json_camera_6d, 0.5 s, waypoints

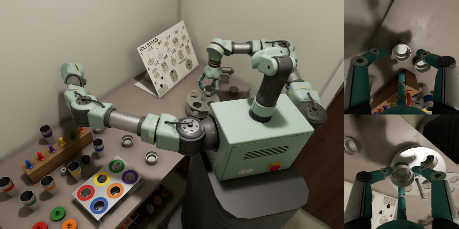R 195 -136 1312, -4 70 72, -60 56 -57, 48, tips 0 -31 146, 29 17 146, -28 17 146. L -429 -14 1232, -4 70 72, 88 -32 36, 74, tips 0 45 147, 39 -22 147, -39 -22 147. Base. Camera 969, 4 -69 -72
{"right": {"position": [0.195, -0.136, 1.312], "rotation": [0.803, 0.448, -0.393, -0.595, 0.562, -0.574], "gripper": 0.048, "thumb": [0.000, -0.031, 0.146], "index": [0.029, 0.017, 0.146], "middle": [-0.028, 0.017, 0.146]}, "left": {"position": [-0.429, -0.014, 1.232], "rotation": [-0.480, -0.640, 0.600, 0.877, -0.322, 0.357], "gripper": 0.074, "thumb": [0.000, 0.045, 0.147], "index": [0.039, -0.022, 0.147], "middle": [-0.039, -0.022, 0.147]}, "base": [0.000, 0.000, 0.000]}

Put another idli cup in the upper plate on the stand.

{"right": {"position": [0.194, -0.120, 1.329], "rotation": [0.802, 0.455, -0.387, -0.596, 0.560, -0.576], "gripper": 0.034, "thumb": [0.000, -0.023, 0.144], "index": [0.020, 0.011, 0.144], "middle": [-0.019, 0.011, 0.144]}, "left": {"position": [-0.429, -0.014, 1.232], "rotation": [-0.479, -0.640, 0.600, 0.877, -0.321, 0.357], "gripper": 0.074, "thumb": [0.000, 0.045, 0.147], "index": [0.040, -0.022, 0.147], "middle": [-0.039, -0.023, 0.147]}, "base": [0.000, 0.000, 0.000]}
